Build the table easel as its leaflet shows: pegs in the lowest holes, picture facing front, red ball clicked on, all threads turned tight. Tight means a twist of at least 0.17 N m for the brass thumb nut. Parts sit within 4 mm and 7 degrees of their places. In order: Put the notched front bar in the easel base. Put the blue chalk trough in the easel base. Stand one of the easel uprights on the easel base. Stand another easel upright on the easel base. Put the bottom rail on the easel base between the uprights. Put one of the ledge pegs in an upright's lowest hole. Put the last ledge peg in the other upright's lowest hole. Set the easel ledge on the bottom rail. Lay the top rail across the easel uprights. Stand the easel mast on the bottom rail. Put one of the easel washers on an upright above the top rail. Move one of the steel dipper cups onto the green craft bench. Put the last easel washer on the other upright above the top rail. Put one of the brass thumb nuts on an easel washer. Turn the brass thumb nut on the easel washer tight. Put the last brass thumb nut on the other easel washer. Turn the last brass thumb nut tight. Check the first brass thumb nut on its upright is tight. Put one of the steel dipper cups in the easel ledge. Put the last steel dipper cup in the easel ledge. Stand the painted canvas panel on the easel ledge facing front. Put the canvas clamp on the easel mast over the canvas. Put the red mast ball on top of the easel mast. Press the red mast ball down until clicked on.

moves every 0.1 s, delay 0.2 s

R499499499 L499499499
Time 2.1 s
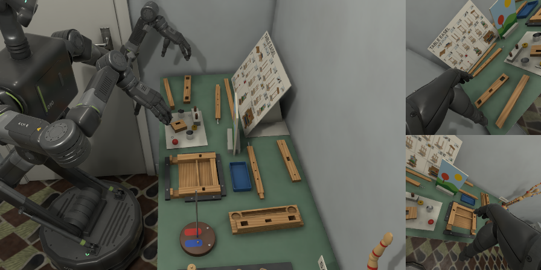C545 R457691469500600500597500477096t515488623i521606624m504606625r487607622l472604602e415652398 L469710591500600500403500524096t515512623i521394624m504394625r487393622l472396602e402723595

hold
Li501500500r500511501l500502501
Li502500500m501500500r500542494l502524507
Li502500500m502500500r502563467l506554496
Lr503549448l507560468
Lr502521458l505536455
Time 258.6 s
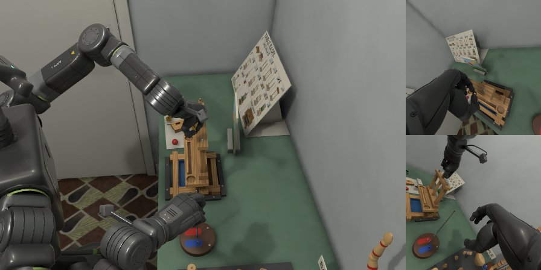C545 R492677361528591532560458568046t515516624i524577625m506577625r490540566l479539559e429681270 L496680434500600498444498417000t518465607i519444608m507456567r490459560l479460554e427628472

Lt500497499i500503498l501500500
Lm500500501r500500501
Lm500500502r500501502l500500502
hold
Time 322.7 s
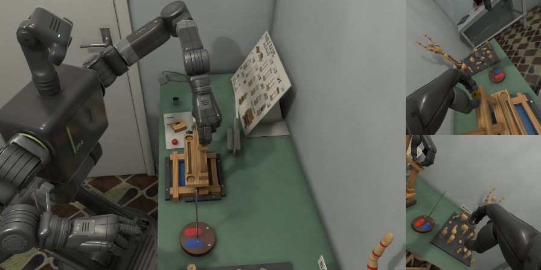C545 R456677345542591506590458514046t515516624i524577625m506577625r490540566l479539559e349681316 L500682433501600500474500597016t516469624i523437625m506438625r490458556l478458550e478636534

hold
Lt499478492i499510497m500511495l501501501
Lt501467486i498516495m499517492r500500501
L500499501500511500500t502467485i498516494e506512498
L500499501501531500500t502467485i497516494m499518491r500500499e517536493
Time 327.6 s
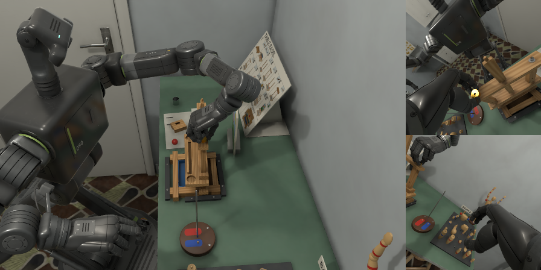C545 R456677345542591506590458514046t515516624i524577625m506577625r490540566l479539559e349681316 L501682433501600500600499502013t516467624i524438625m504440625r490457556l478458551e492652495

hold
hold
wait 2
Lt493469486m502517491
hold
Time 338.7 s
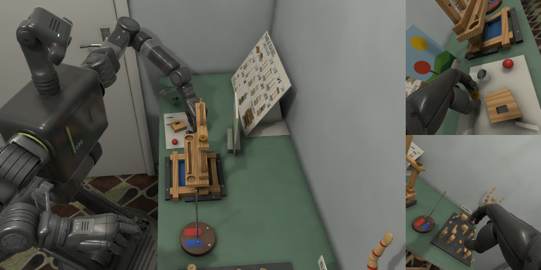C545 R456677345542591506590458514046t515516624i524577625m506577625r490540566l479539559e349681316 L491750516500600500439500580018t515472624i524439626m506438625r490460565l479461559e421673579

L501493500t501490497r500500497l501499498
L501485500l500500498
L501476499t501490498r500500497l500500498
L501472499l500500498
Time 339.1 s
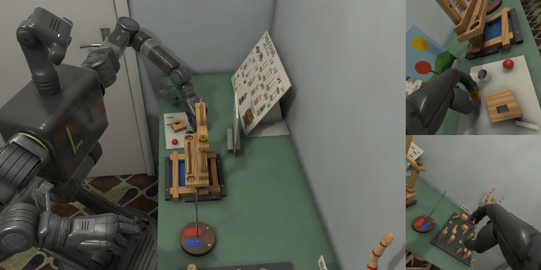C545 R456677345542591506590458514046t515516624i524577625m506577625r490540566l479539559e349681316 L491749516500600500439500580017t515471624i524439625m507438625r490460561l479460555e421673579

L501479499r500499497l500499498
hold
hold
L501500500r500499499l500499499
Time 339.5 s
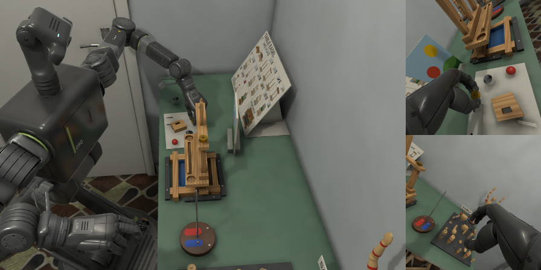C545 R456677345542591506589458514046t515516624i524577625m506577625r490540566l479539559e349681316 L491740516500600500439500580017t515471624i524439625m507438625r490460558l479460553e417673580

hold
L502492496500497500500
L504479490500492500500m499506498r499499499
L507465483500486501500
L510456478500482501500
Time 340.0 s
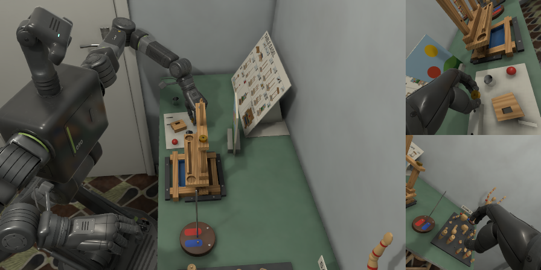C545 R456677345542591506590458514046t515516624i524577625m506577625r490540566l479539559e349681316 L491739516500600500439500579017t515471625i524439625m507438625r490459557l478459552e417673580

L511451475501480501500
L512448474501479501500t501487497m500506498r500499499l500500499
L511448475500478501500t501486496i499506498m500507497
L511449475500478501500t501485495
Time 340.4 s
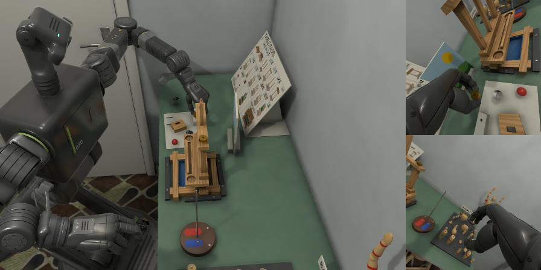C545 R456677345542591506590458514046t515516624i524577625m506577625r490540566l479539559e349681316 L494724508499600500423499564017t515471625i524440625m506439625r490458556l478458551e422672579

L511449475500479501500t501486496
L511448474500479501500
L511452476500480501500e545470478
L509458479500482501500e538468478
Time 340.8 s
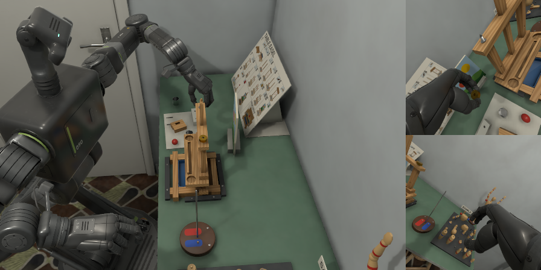C545 R456677345542591506590458514046t515516624i524577625m506577625r490540566l479539559e349681316 L498703499498600501408498539016t515470624i524440625m506438625r490457556l478458551e438666576

L507469486500487501500
L503484493
Lt500490498i499504499m500506498
hold
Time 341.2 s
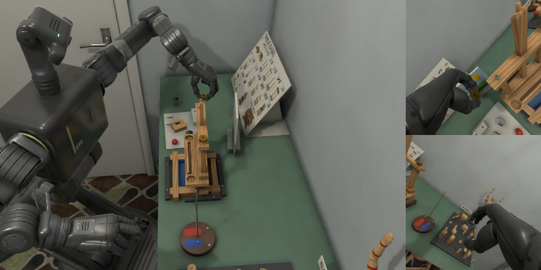C545 R456677345542591506590458514046t515516624i524577625m506577625r490540566l479539559e349681316 L501687491497600500401497516016t515471624i524440625m506438625r490457556l478458551e453656568

hold
Lt500490497
hold
hold
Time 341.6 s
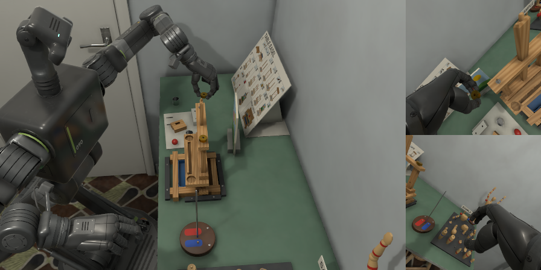C545 R456677345542591506590458514046t515516624i524577625m506577625r490540566l479539559e349681316 L501686490497600500401497515017t515471625i524439625m506438625r490457556l478458551e454655567

L501501500
hold
hold
hold
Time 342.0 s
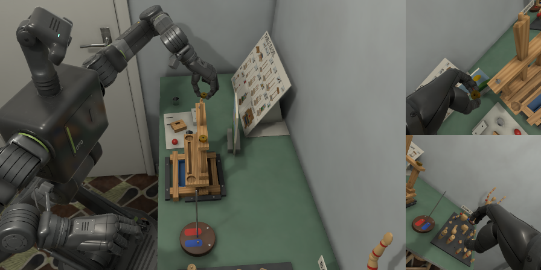C545 R456677345542591506590458514046t515516624i524577625m506577625r490540566l479539559e349681316 L501686490497600500401497515017t515471624i524439625m506438625r490457556l478458551e454655567

B500501500
B497509500
B491523500
B486537500
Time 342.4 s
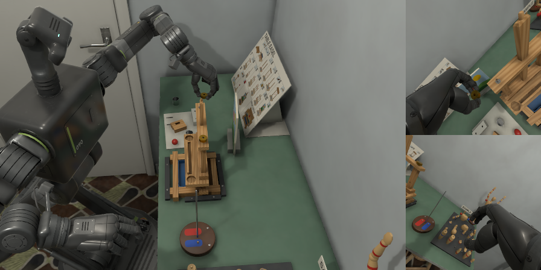C545 R456677345542591506590458514046t515516624i524577625m506577625r490540566l479539559e349681316 L502686490497600500401497515017t515471624i524439625m506438625r490457556l478458551e454655567

B484545501
L499500507 B484545501
B487536500
B493520500
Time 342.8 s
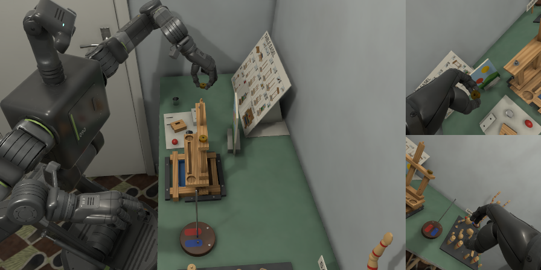C545 R455677364542591506589458514046t515516624i524577625m506577625r490540566l479539559e349680330 L500686509496600499401497515017t515471624i524439625m506438625r490457556l478458551e452655582

hold
L501498490502500500500
hold
hold
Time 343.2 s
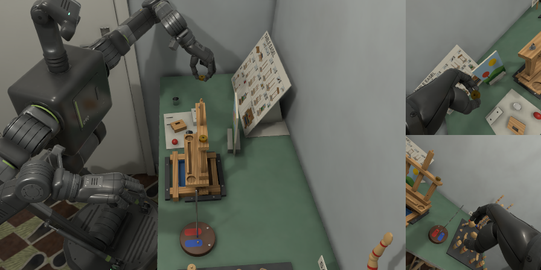C545 R455677371542591506590458514046t515516624i524577625m506577625r490540566l479539559e348681342 L500686516497600499401497515017t515471624i524439625m506438625r490457556l478458551e453654593

hold
hold
Lm499507496
L501499498
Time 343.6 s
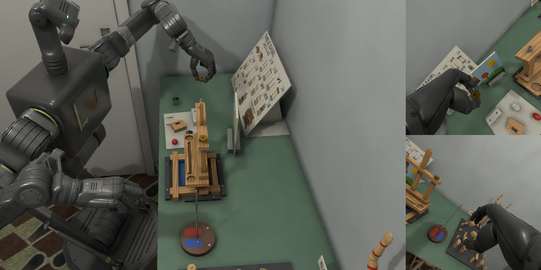C545 R455677370542591506590458514046t515516624i524577625m506577625r490540566l479539559e348681341 L500686516497600500401497515017t515471624i524439625m506438625r490457556l478458551e452655592

hold
hold
hold
L500495492500492500500
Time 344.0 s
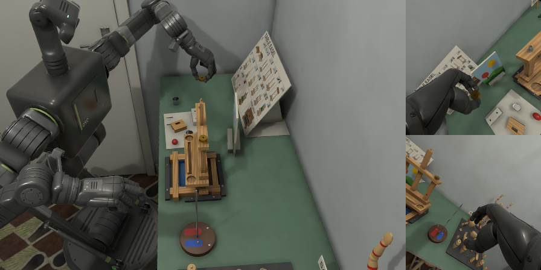C545 R455677370542591506590458514046t515516624i524577625m506577625r490540566l479539559e348681341 L500686516497600500401497515017t515471624i524440625m505439624r490457556l478458551e452655592

L500490482500485500500
L500486475501480500500i499503499m500506498
L500486474501479500500
L500486475501479500500
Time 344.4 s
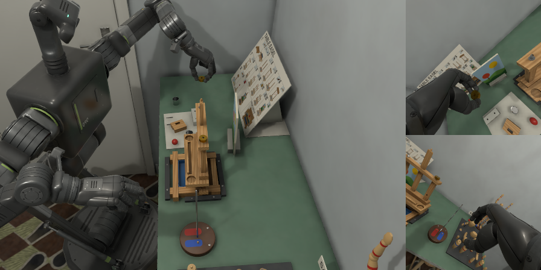C545 R454677371542591506590458514046t515516624i524577625m506577625r490540566l479539559e348681341 L500684512497600500400497502017t515471624i524440625m505439624r490457556l478458551e456651589

L500486476501479500500
L499487477501479501500t500488497i500505499m500507497e520470462
L499488478500479500500t500490497i500504499m500506497e511464463
L499490479500480500500t500489497e503460465
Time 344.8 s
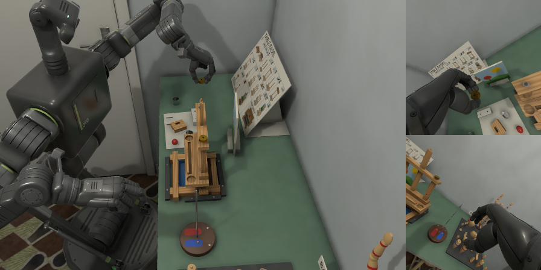C545 R455677370542591506590458514046t515516624i524577625m506577625r490540566l479539559e348681341 L499678502497600500404497474017t515471624i524439625m506439624r490457556l478458551e468641575

L499491481501480500500t500490498i499503499m500506498e499460463
L499492482501479500500e496461462
L500493483501479500500e493464462
L500494484500479500500t500488497i499504499m500507497e491467463
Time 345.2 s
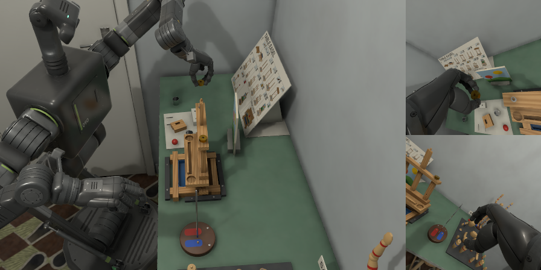C545 R455677370542591506590458514046t515516624i524577625m506577625r490540566l479539559e348681341 L499675493496600500415497448017t515471624i524440625m506439624r490457556l478458551e470626560

L500495485500479500500t500490497i500503499m500506497e492473464
L499497486500479500500t500488497i500504499m500507497e491476465
L499499488500480500500t500487497i499505499m500508497e493482466
L500500489500479499500t500488497i499504499m500507497
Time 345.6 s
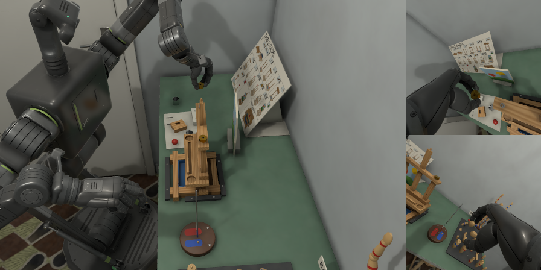C545 R455677370542591506590458514046t515516624i524577625m506577625r490540566l479539559e348681341 L498673487496600500433497426017t514471624i524440625m506439624r490457556l478458551e467613546

L500500489500479499500t500490497i499503499
L500501489500479500500
L500501489501480500500e499495471
L500501490501480500500e494492470
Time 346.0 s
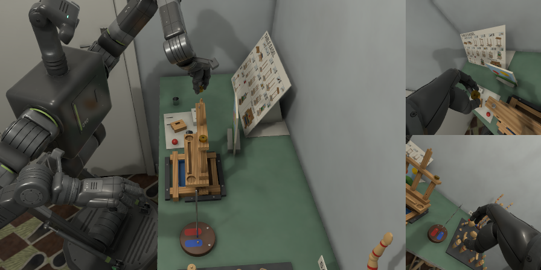C545 R455677370542591506590458514046t515516624i524577625m506577625r490540566l479539559e348681341 L498673482497600499456498410017t514471624i524440626m506439624r490457556l478458551e466608534

L499501489500479500500e495494471
L499501489500479500500
L499502490500480500500t501489497
L500508492500483500500
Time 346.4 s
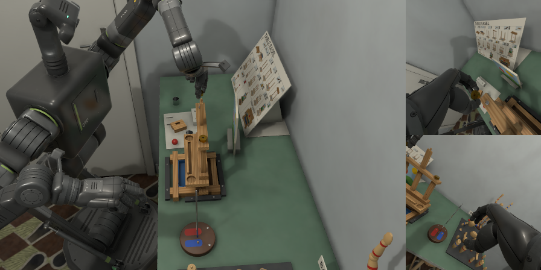C545 R455677370542591506590458514046t515516624i524577625m506577625r490540566l479539559e348681341 L498673477497600499483499401017t514471624i524440625m506439624r490457556l478458551e465607523

L500514494500487500500
L500511497500492500500
L500505499
L500500501
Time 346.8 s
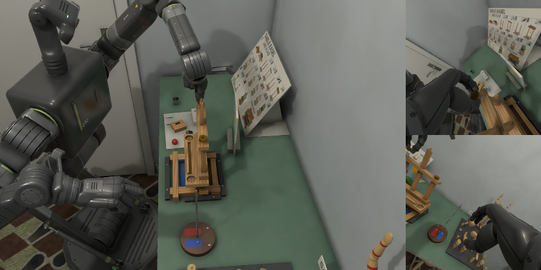C545 R455677370542591506590458514046t515516624i524577625m506577625r490540566l479539559e348681341 L498677474498600500505500400017t515471624i524440626m506439624r490457556l478458551e467609516

hold
hold
hold
hold
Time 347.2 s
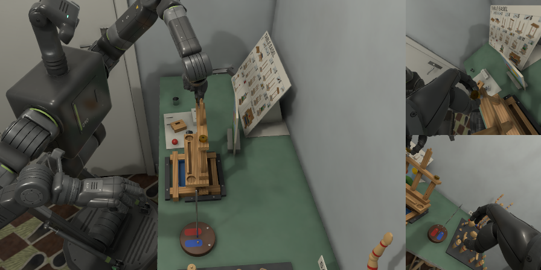C545 R455677370542591506590458514046t515516624i524577625m506577625r490540566l479539559e348681341 L498678473498600499506500400017t515471624i524440626m506439624r490457556l478458551e468610515

L500498502
hold
hold
hold
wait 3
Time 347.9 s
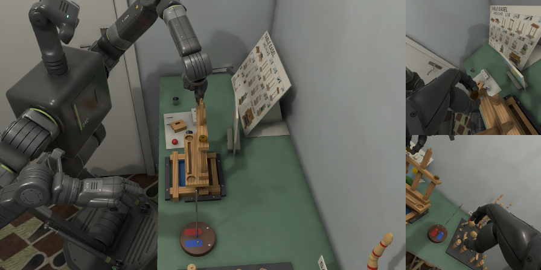C545 R455677370542591506590458514046t515516624i524577625m506577625r490540566l479539559e348681341 L498677474498600499506499400017t515471624i524440626m506439624r490457556l478458551e468609516

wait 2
L501502501501500498500
L501505500501500496500
L501506499
L500505500
L500505501
L500505502
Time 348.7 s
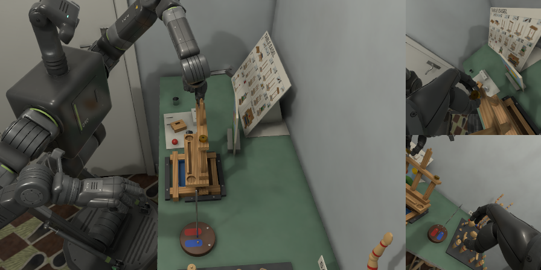C545 R455677370542591506590458514046t515516624i524577625m506577625r490540566l479539559e348681341 L498679473501600500506500400017t515471624i524440626m506439624r490457556l478458551e467609515

L501505502
L500504501
L500502501
hold
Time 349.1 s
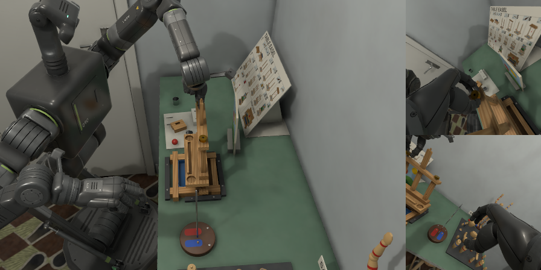C545 R455677370542591506590458514046t515516624i524577625m506577625r490540566l479539559e348681341 L498681473501600500506500400017t515471624i524440626m506439624r490457556l478458551e468610514

hold
L500500501500507500500
L501500501500516500500
L501500501500533500500e494493512
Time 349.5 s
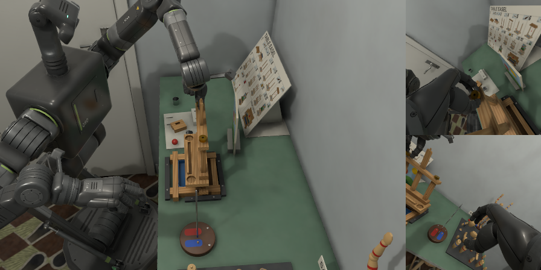C545 R455677370542591506590458514046t515516624i524577625m506577625r490540566l479539559e348681341 L498682473501600500506500400017t515471624i524440625m506439624r490457556l478458551e468610514

L500500502500548500500
L500500502500558500500
L500500501500560500500t500488497i499504499e496497542
L500500501500560500500t500486496i499505498m499507497
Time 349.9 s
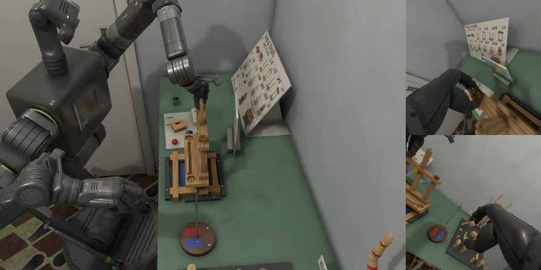C545 R455677370542591506590458514046t515516624i524577625m506577625r490540566l479539559e348681341 L498682473501600500458500409017t515471624i524440625m506439624r490457556l478458551e467608519

L500500501501560500500t500485496m499508497
L500500501501560500500e500517558
L500501501500560500500t499486496
L500500501500560500500e499532561
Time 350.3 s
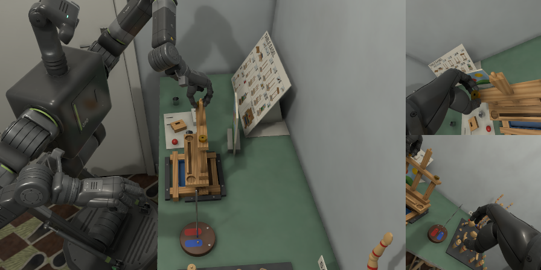C545 R455677370542591506589458514046t515516624i524577625m506577625r490540566l479539559e348681341 L498682473501600500405501468016t516471624i524439625m505439624r490457556l478458551e466609538

L501500501500559500500
L501500501500555500500
L501501501500551501500e502535534
L501501501500549501500e507538524
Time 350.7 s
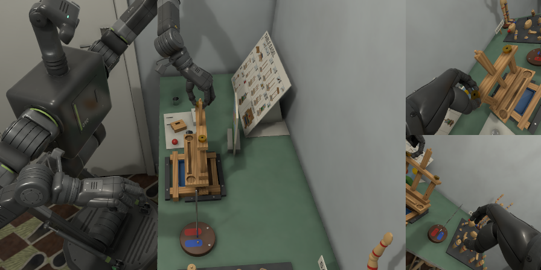C545 R455677370542591506590458514046t515516624i524577625m506577625r490540566l479539559e348681341 L498682473501600500411501546016t516471624i524439625m505439624r490457556l478458551e466621561

L501500501499549501500e515547515
L502500501499550501500e522554505
L502501502500553501500t498486497e525549492
L501501502500556501500t497488497m501507497
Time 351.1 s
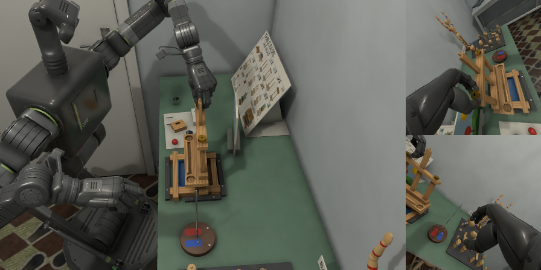C545 R455677370542591506589458514046t515516624i524577625m506577625r490540566l479539559e348681341 L497682473500600500459500591016t516471624i524439625m505439624r490457556l478458551e469636571

L500501501500558501500t497487497m500508497
L500501501500559500500t498487496
L500501501500561500500e524507456
L500501501501561500500m500509496
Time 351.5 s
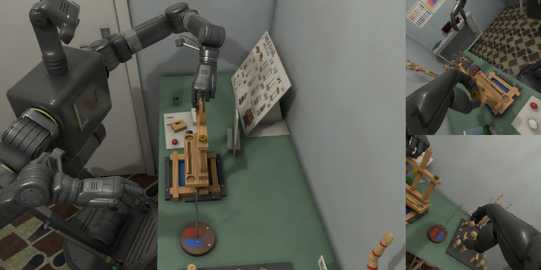C545 R455677370542591506590458514046t515516624i524577625m506577625r490540566l479539559e348681341 L498682473499600500532500595017t514470624i524439625m506438625r490457556l478458551e478651565

L500501501501560500500e518494448
L500501501501560500500
L500500502501554500500e510492453
L500501501502549500500e502478460
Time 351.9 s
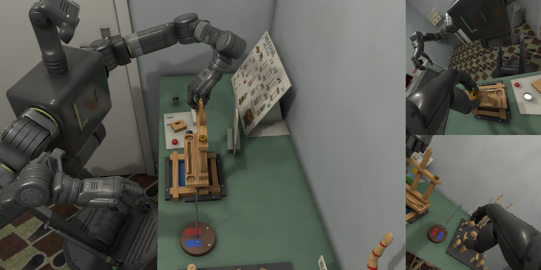C545 R455677370542591506590458514046t515516624i524577625m506577625r490540566l479539559e348681341 L498682473500600500591500542016t514471624i524440625m506439624r490457556l478458551e487653547

L500500501502545499500e491452467
L500500501501546499500e482435464
L500500502501546499500e476437464
L501500503501539499500e479455470
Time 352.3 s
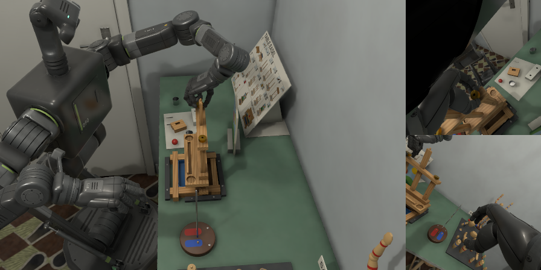C545 R455677370542591506590458514046t515516624i524577625m506577625r490540566l479539559e348681341 L498682473500600500597500477016t514471624i524440625m506439624r490457556l478458551e488644532

L501500503501529500500e485473480
L501500503501516500500t500488497i500504499m500508497
L501500502500507500500t500486496
Lt499489497i500503499m500507497
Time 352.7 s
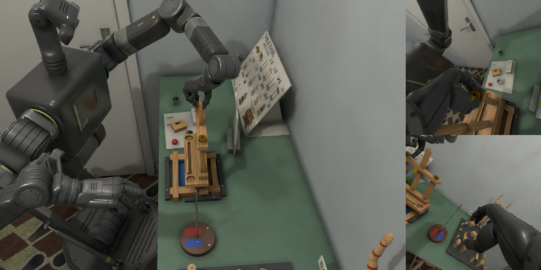C545 R455677370542591506590458514046t515516624i524577625m506577625r490540566l479539559e348681341 L498682473500600501576500435016t514471624i524440625m506439624r490457556l478458551e480626521

hold
Lt500488497
Lt500491498i499502500m500505498
Lt500498500i500501500m500501500
Lt500501500i500499500m500499500
Lt500501500i500498500m500499500
Lt500502500i500498500m500498500
Lt500502500i500497500m500497500
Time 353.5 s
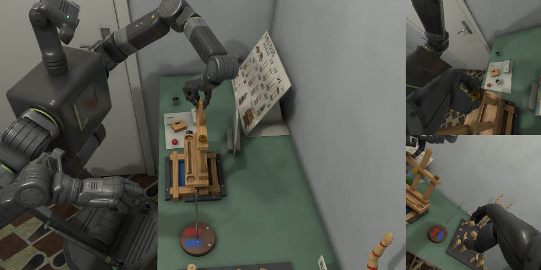C545 R455677370542591506590458514046t515516624i524577625m506577625r490540566l479539559e348681341 L498682473500600501574500433019t514473625i524439625m506438624r490457556l478458551e480625520

Lt500504500i500493500m500494500r500501502l500501501
Lt501503500r500503503l501502505
Lt501501500i500495500m500496501r500502506l501501504
Lr500501504l501502504
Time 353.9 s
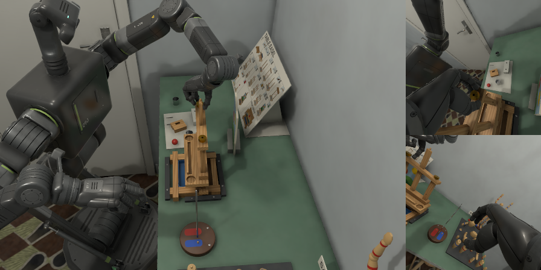C545 R455677370542591506590458514046t515516624i524577625m506577625r490540566l479539559e348681341 L498682473500600501574500433028t514476625i524434625m506433624r490458557l478459551e480625520

L500499501500496500500l501501504
L500499501500484500500r500500502l500500504e499499504
L500499501500470500500r500500502
L501499502499454499500r500500502l500500502e505508524
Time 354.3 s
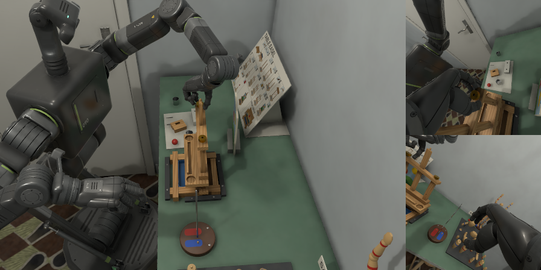C545 R455677370542591506590458514046t515516624i524577625m506577625r490540566l479539559e348681341 L498682473500600501576500435031t515476625i524430625m506430625r490460562l479461557e480625520

L500499502499445499500m501500500r500500502e508516538
L500499502499441500500r500500502e508523548
L500499502499440500500r500500502e504525554
L500499501499440500500e499528558
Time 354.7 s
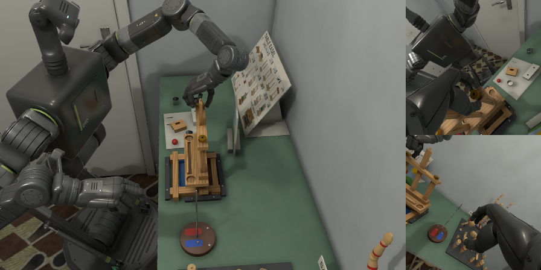C545 R455677370542591506590458514046t515516624i524577625m506577625r490540566l479539559e348681341 L498682473501600501600499492031t515476625i524430625m506430625r490460564l478461560e481628528

L499498501498438500500e493525559
L499498501498439500500
L499497502499439499500
L499498502499439499500e470487543
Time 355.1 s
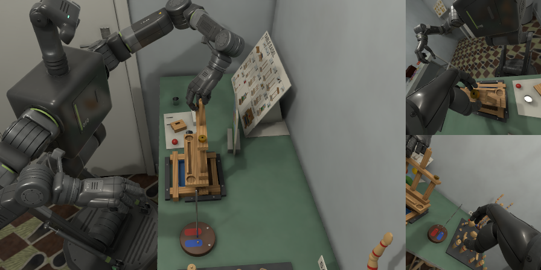C545 R455677370542591506590458514046t515516624i524577625m506577625r490540566l479539559e348681341 L498682473500600501574499568031t515476625i524430625m507430625r490460566l478461560e481637550

L499498501499440499500
L499498500498445499500
L499498500499449499500e471467510
L499499500499452500500
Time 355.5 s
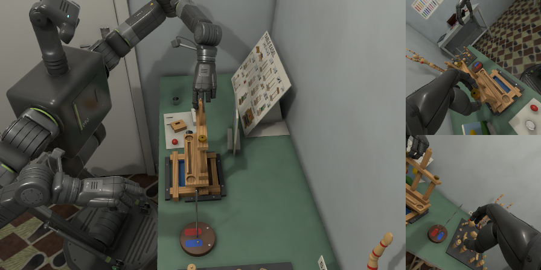C545 R455677370542591506590458514046t515516624i524577625m506577625r490540566l479539559e348681341 L498682474500600501502499600031t515476625i524430625m507430625r490460566l478461560e471634567

L499499499499455500500
L500500499500456500500
L500499500500455500500e488469477
L501499500500455500500e501483477
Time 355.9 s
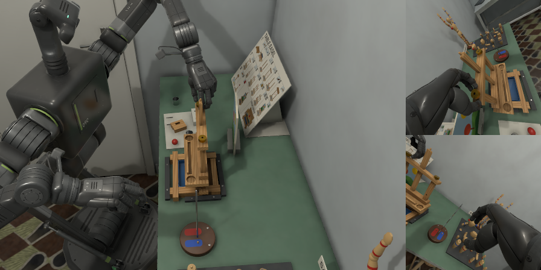C545 R455677370542591506590458514046t515516624i524577625m506577625r490540566l479539559e348681341 L497682473500600500443500582031t515476625i524430625m507430625r490460566l478461560e461621568

L502499500499453500500e512494474
L503500499499447500500e518494463
L502500499499442500500
L501499499499439499500e512486442
